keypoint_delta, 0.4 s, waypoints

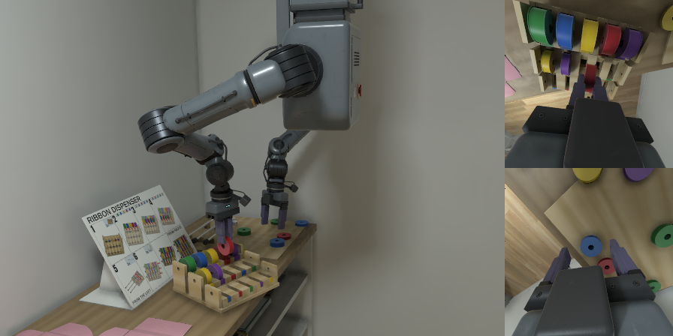R 61 578 1802, -10 99 -9, -69 0 72, 76. L -99 517 1476, 3 100 3, 71 -4 71, 18. Base. Camera 677, -1 20 98, 100 3 0

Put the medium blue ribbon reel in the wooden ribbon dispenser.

R506530506522502521522502521 L502536487483502483508500508 B500500500
